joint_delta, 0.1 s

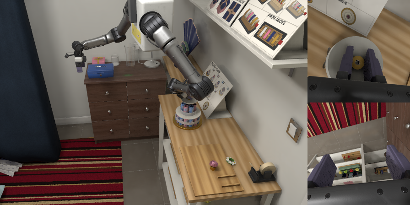R joints 9 47 -19 91 -132 86 28, 432 -446 241, 0 0 -100, -24 -97 0, 94. L joints -36 40 -71 117 27 -75 77, -236 134 209, -74 -14 -65, -18 98 0, 22. Torso joints 703. Base. Camera 434 1455 1098, -25 -80 -54, -95 30 0

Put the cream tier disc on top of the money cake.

L504496501487505506494492 B500500500
